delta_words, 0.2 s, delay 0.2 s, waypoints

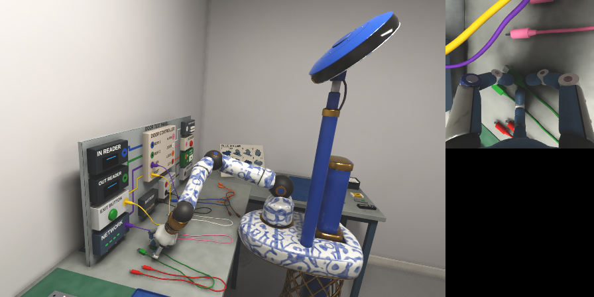R -225 655 841, -46 85 26, 75 53 -40, 23, tips 0 -19 133, 17 10 133, -16 10 133. Base. Camera 663, 2 24 97, 100 -8 0

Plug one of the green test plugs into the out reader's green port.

R right 1 down 3 ccw 1 close 6t500504500i496498500m503498500 B500500500
